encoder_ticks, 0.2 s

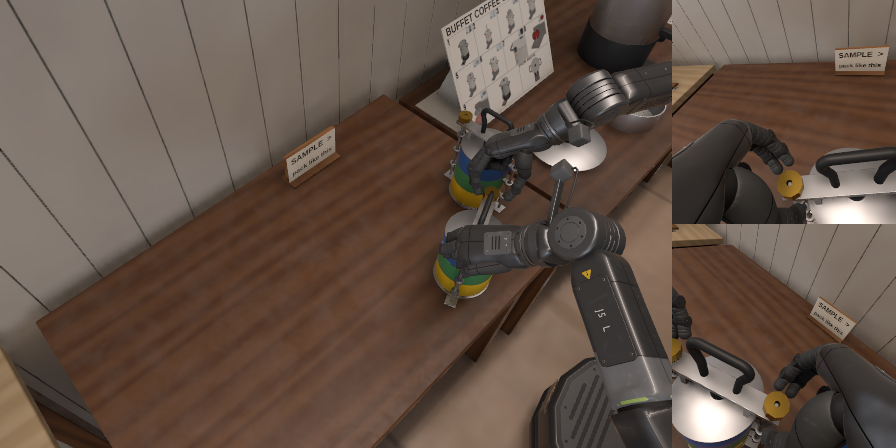R joints 96 10 -84 68 73 -59 56, 614 92 190, -9 32 -94, 97 24 -1, 39, tips 15 20 124, 24 73 125, 6 74 125, -10 41 64, -21 39 59. L joints 95 53 -82 103 58 -73 87, 587 238 190, 16 -31 -94, -88 -47 0, 39, tips 15 -20 124, 24 -74 125, 6 -73 126, -10 -39 64, -21 -39 59. Torso joints 248. Base. Camera 507 728 883, 35 -47 -81, -81 -58 -1
3144,2157,1093,2827,2882,1378,2679,39,15,20,124,24,73,125,6,74,125,-10,41,64,-21,39,59,3129,2654,1109,3215,2712,1220,3042,39,15,-20,124,24,-74,125,6,-73,126,-10,-39,64,-21,-39,59,248,0,0,2048

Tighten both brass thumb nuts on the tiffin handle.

3107,2130,1172,2698,3054,1374,2290,39,15,20,124,24,72,125,6,74,126,-10,41,66,-21,39,59,3136,2580,1101,3215,2637,1034,3288,39,15,-20,124,24,-74,125,6,-73,126,-10,-40,65,-21,-40,59,248,0,0,2048
